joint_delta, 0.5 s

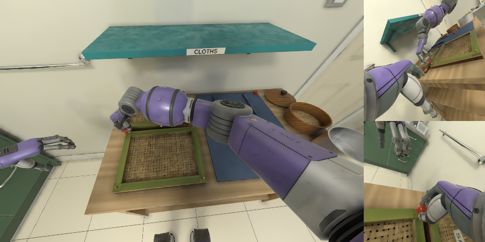R joints 90 -4 -83 67 57 -53 13, 501 220 66, 0 0 -100, 50 87 0, 14, tips 15 31 124, 24 62 125, 6 60 125, -10 43 56. L joints 14 40 39 91 94 -89 -70, 378 429 87, 23 -26 -94, -62 71 -34, 92, tips 15 7 125, 21 -100 126, 4 -100 125, -12 -101 122. Torso joints 455. Base. Head -5 50. Camera 153 -6 516, 64 -6 -77, -9 -100 0

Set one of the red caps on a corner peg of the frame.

R513500472492517523508486t501509497i499495499m501496498r500499501 L500500501502501500501501t500500500i500500500m500499500r500500500 B500500500 E500500
